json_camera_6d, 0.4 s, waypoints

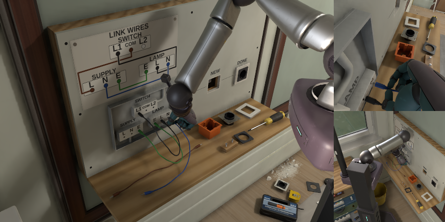R 25 51 1122, -45 59 67, 77 -13 63, 0, tips 18 37 106, 19 55 108, 7 44 74, -10 40 66, -21 39 59. Base. Camera 802, 0 -82 -57
{"arm": {"position": [0.025, 0.051, 1.122], "rotation": [-0.452, -0.799, 0.397, 0.770, -0.125, 0.626], "gripper": 0.000, "thumb": [0.018, 0.037, 0.106], "index": [0.019, 0.055, 0.108], "middle": [0.007, 0.044, 0.074], "ring": [-0.010, 0.040, 0.066], "little": [-0.021, 0.039, 0.059]}, "base": [0.000, 0.000, 0.000]}

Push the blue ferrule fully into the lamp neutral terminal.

{"arm": {"position": [0.022, 0.048, 1.125], "rotation": [-0.453, -0.798, 0.397, 0.770, -0.125, 0.626], "gripper": 0.000, "thumb": [0.018, 0.037, 0.106], "index": [0.019, 0.052, 0.108], "middle": [0.006, 0.044, 0.074], "ring": [-0.010, 0.040, 0.066], "little": [-0.021, 0.039, 0.060]}, "base": [0.000, 0.000, -0.001]}
